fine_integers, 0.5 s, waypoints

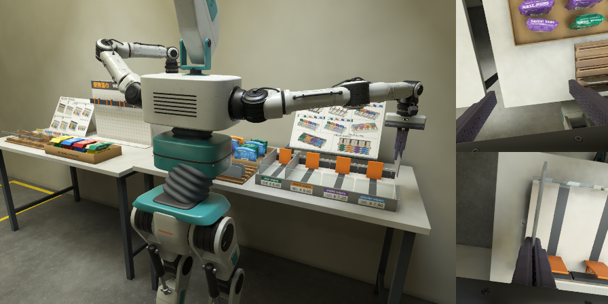R 411 -702 176, 0 0 -100, 1 100 0, 2. L 396 332 292, 0 0 -100, 0 -100 0, 128. Base. Camera -873 -568 531, 87 40 -30, 43 -90 2
41144,-70156,17608,-225,-31413,18,195,39574,33247,29171,31416,18,21,12800,0,0,0

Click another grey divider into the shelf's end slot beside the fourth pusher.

41205,-70092,13466,-196,-31403,-3,0,39591,33252,29152,31416,19,12,12800,25,7,5
